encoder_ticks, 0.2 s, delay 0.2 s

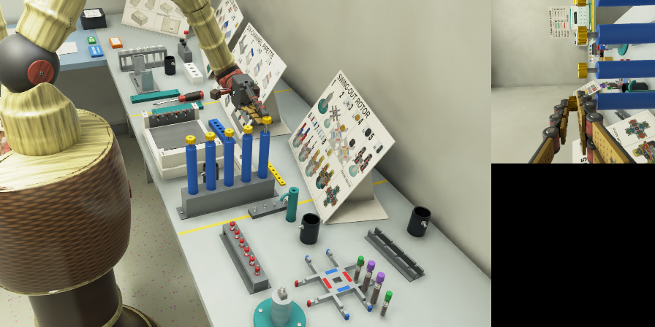R joints -26 41 47 65 -67 101 64, 577 -15 255, 1 -100 0, -1 0 -100, 12. Torso joints 340. Base. Camera 121 -1006 886, 31 75 -59, 93 -36 3
1756,2512,2586,2782,1282,3200,2780,12,340,0,0,2048

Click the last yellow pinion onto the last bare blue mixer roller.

1754,2522,2587,2777,1285,3199,2786,8,340,0,0,2048
